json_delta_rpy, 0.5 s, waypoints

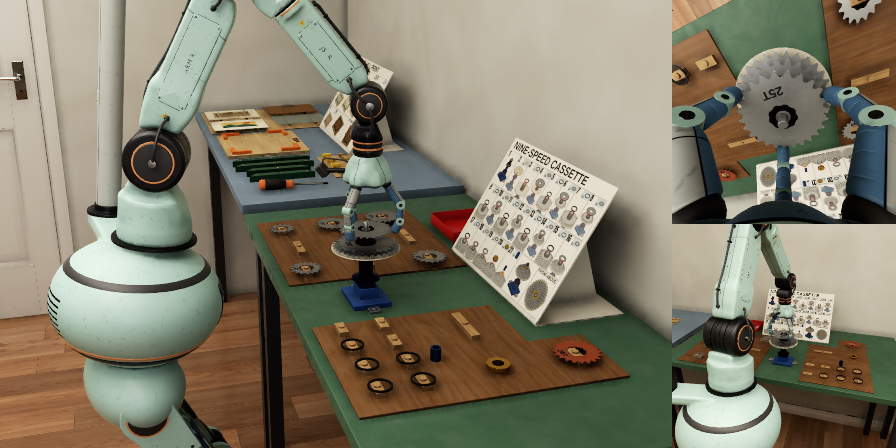R 356 -146 155, -1 0 -100, 86 51 -1, 99, tips 0 -59 146, 50 28 146, -49 27 146. Base. Camera -362 -1550 718, 40 86 -33, 91 -42 -1

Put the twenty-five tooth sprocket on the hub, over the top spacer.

{"arm": {"position": {"x": -0.1, "y": 0.1, "z": -14.2}, "rotation": {"roll": 0.0, "pitch": 0.1, "yaw": 0.0}, "grip": 0.59, "thumb": {"thumb_x": 0.0, "thumb_y": 3.3, "thumb_z": 0.1}, "index": {"index_x": -5.0, "index_y": -2.5, "index_z": 0.1}, "middle": {"middle_x": 4.2, "middle_y": -2.4, "middle_z": 0.0}}, "base": {"forward": -0.8, "left": 0.0, "turn_left": 0.0}}
